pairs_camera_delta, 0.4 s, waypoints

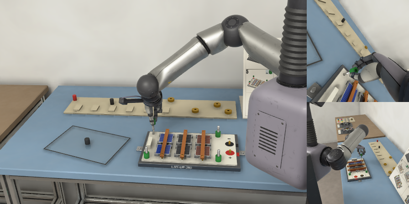R -2 62 1258, 6 88 47, 15 -48 87, 10, tips 13 27 105, 20 50 105, 5 50 106, -9 37 47. Base. Camera 694, -5 -89 -45

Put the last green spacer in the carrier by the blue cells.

position x=+2 y=+29 z=+14 grip=-10 thumb thumb_x=+1 thumb_y=+9 thumb_z=-2 index index_x=-1 index_y=-5 index_z=-2 middle middle_x=+0 middle_y=-4 middle_z=-2 ring ring_x=+0 ring_y=+0 ring_z=+0 | base forward=+0 left=+0 turn_left=+0.0
